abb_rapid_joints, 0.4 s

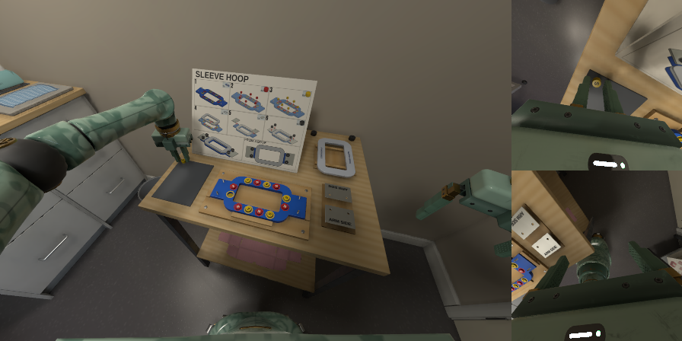R joints 129 100 -105 140 -128 128 -148, 290 -389 157, 0 0 -100, -59 -81 0, 110. L joints 88 31 -85 58 114 -102 59, 624 270 25, 0 0 -100, 0 -100 0, 24. Torso joints 289. Base. Head -1 48. Camera 164 -1 472, 66 -1 -75, -1 -100 0
T_ROB_R: MoveAbsJ [129.0,99.7,-105.4,140.0,-128.5,128.4,-148.0], vmax, fine, tool0;
T_ROB_R: g_MoveTo 110.0;
T_ROB_L: MoveAbsJ [88.3,30.6,-85.3,58.2,113.7,-101.6,58.9], vmax, fine, tool0;
T_ROB_L: g_MoveTo 24.5;
Set_torso [289.3];
Set_base [0.0,0.0,0.0];
Set_head [-0.5,48.4];

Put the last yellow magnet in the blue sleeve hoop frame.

T_ROB_L: MoveAbsJ [87.9,31.0,-85.3,59.0,112.9,-100.7,59.0], vmax, fine, tool0;
T_ROB_L: g_MoveTo 11.5;
